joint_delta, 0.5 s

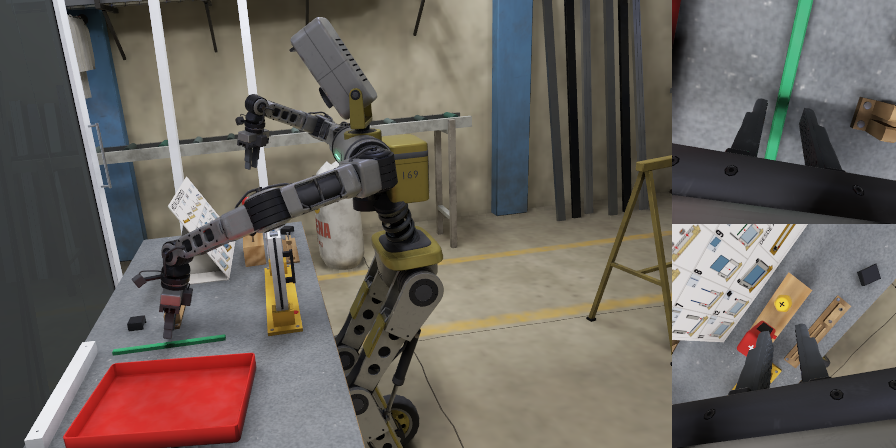R joints 93 84 -67 118 -91 107 72, 363 -403 1064, 20 -14 -97, -64 -77 -3, 24. L joints 85 28 -112 64 86 -53 -140, 600 209 787, 26 -1 -97, -1 -100 0, 34. Torso joints 385. Base. Camera 307 1520 1436, -11 -95 -31, -99 14 -8

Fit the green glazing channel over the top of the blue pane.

L459473508441502518473500 B500500500
